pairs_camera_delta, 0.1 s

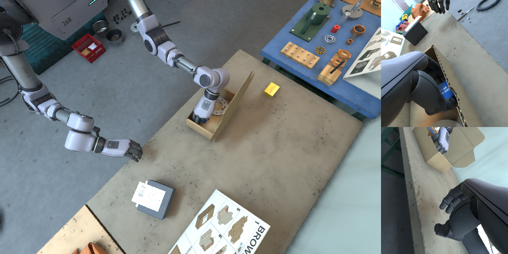R -248 117 774, 37 55 75, 93 -27 -25, 32, tips 15 24 124, 23 70 125, 5 70 125, -13 71 122, -33 72 110. L 50 -54 856, 4 35 94, 57 -78 26, 35, tips 15 -21 124, 23 -71 126, 5 -71 125, -12 -43 56, -28 -40 51. Base. Camera 802, -5 -35 -93

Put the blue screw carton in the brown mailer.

R: position x=+0 y=+0 z=+0 thumb thumb_x=+0 thumb_y=+0 thumb_z=+0 index index_x=+0 index_y=+1 index_z=+0 middle middle_x=+0 middle_y=+1 middle_z=+0 ring ring_x=+0 ring_y=+1 ring_z=+0 little little_x=+0 little_y=+0 little_z=+0 | L: position x=+0 y=+0 z=+0 rotation rx=-0.1 ry=+0.1 rz=+0.0 grip=-15 thumb thumb_x=+1 thumb_y=-10 thumb_z=-2 index index_x=+0 index_y=+5 index_z=-1 middle middle_x=+0 middle_y=+6 middle_z=-2 ring ring_x=+0 ring_y=+0 ring_z=+0 little little_x=+0 little_y=+0 little_z=+0 | base forward=+0 left=+0 turn_left=+0.0
